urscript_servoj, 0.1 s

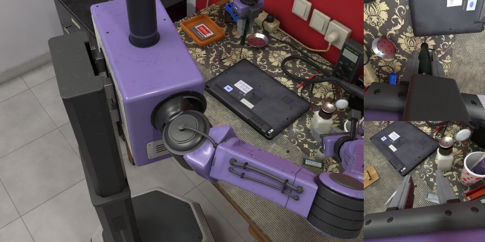R joints 112 57 37 103 4 -35 87, 512 -169 178, 20 79 -58, 97 -24 0, 42. L joints 82 67 90 101 55 100 100, 498 336 178, -1 0 -100, -99 -11 1, 23. Torso joints 785. Base. Camera -107 -685 1096, 21 59 -78, 94 -34 -1
servoj([1.9513, 1.0024, 0.6488, 1.7967, 0.0616, -0.6165, 1.5235]) # right
rq_move(142) # right
servoj([1.4327, 1.1647, 1.5631, 1.7653, 0.9564, 1.7514, 1.7446]) # left
rq_move(192) # left
set_torso([0.785])
set_base([0.000, 0.000, 0.0000])

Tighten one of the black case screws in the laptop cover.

servoj([1.9505, 1.0032, 0.6492, 1.7964, 0.0622, -0.6177, 1.5230]) # right
servoj([1.4083, 1.1615, 1.5562, 1.7568, 0.9580, 1.7142, 1.7587]) # left
rq_move(255) # left
set_base([0.000, 0.000, -0.0002])
